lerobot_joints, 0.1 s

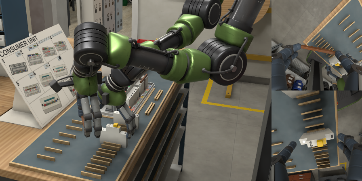R joints -52 34 46 -40 -71 -98, 499 210 956, -1 1 -100, -94 34 1, 104, tips 0 -61 145, 12 59 147, -12 60 146. L joints 26 16 93 41 -104 103, 542 370 1066, 0 1 -100, 45 -90 -1, 89, tips 0 55 146, 12 -46 146, -12 -55 147. Torso joints 821. Base. Camera 365 1133 1509, 6 -91 -41, -100 -8 1
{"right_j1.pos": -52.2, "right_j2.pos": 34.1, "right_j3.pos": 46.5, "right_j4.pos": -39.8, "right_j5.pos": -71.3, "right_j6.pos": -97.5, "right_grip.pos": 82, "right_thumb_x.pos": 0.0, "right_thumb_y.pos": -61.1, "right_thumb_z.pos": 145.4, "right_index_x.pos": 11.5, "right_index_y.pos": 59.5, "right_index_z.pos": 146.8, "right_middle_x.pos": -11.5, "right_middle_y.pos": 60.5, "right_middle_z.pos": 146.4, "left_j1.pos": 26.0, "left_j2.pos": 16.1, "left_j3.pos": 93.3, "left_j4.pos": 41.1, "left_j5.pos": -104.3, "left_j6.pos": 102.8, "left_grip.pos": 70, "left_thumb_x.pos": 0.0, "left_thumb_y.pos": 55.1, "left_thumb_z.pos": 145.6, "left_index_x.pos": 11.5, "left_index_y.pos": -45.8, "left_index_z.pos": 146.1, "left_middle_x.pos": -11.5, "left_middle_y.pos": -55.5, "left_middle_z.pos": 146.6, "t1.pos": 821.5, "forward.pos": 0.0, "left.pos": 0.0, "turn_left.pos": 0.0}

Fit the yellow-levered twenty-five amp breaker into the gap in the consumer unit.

{"right_j1.pos": -52.2, "right_j2.pos": 35.2, "right_j3.pos": 41.9, "right_j4.pos": -40.6, "right_j5.pos": -68.5, "right_j6.pos": -95.0, "right_grip.pos": 82, "right_thumb_x.pos": 0.0, "right_thumb_y.pos": -61.1, "right_thumb_z.pos": 145.3, "right_index_x.pos": 11.5, "right_index_y.pos": 59.5, "right_index_z.pos": 147.2, "right_middle_x.pos": -11.5, "right_middle_y.pos": 60.1, "right_middle_z.pos": 146.4, "left_j1.pos": 26.0, "left_j2.pos": 16.1, "left_j3.pos": 93.3, "left_j4.pos": 41.1, "left_j5.pos": -104.3, "left_j6.pos": 102.8, "left_grip.pos": 58, "left_thumb_x.pos": 0.0, "left_thumb_y.pos": 51.8, "left_thumb_z.pos": 145.9, "left_index_x.pos": 11.5, "left_index_y.pos": -40.0, "left_index_z.pos": 146.0, "left_middle_x.pos": -11.5, "left_middle_y.pos": -55.8, "left_middle_z.pos": 146.6, "t1.pos": 821.5, "forward.pos": 0.1, "left.pos": 0.1, "turn_left.pos": 0.0}
